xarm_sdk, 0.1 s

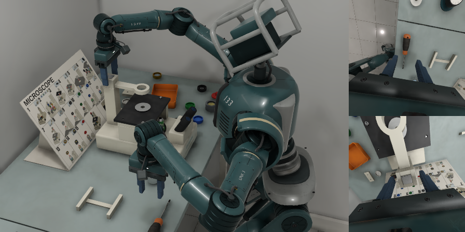R 551 -168 266, -1 1 -100, 25 97 0, 65. L 333 317 176, 1 0 -100, 95 -30 0, 48. Base. Camera 142 1357 1161, 9 -82 -56, -99 -11 -1
right.set_servo_cartesian([550.9, -167.7, 266.3, 179.8, -0.6, 165.6])
right.set_gripper_position(503)
left.set_servo_cartesian([333.1, 317.5, 176.4, 179.7, -0.1, 72.5])
left.set_gripper_position(373)
base.move(0.0, 0.0, 0.0)

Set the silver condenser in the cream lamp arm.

right.set_servo_cartesian([543.2, -160.4, 291.0, 179.7, -0.4, 167.9])
right.set_gripper_position(522)
left.set_servo_cartesian([332.8, 317.7, 176.5, 179.7, -0.1, 72.5])
base.move(0.0, 0.1, 0.0)
